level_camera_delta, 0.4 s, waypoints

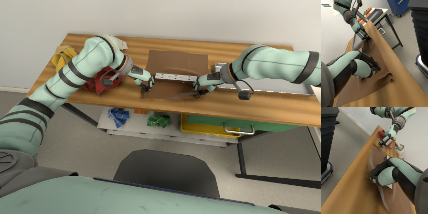R 147 423 258, -3 100 -6, -94 -1 33, 0, tips 12 41 102, 19 44 104, 3 46 104. L -69 423 284, 2 100 -6, -100 1 -8, 0, tips 12 -46 100, 20 -42 103, 3 -46 105. Base. Head 8 55. Camera 1314, -2 90 43, 100 2 0

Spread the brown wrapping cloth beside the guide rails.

R500500500t506523486i497482490m501490495 L495503497503505500512t498518505i500491502m501497501 B500500500 E501500
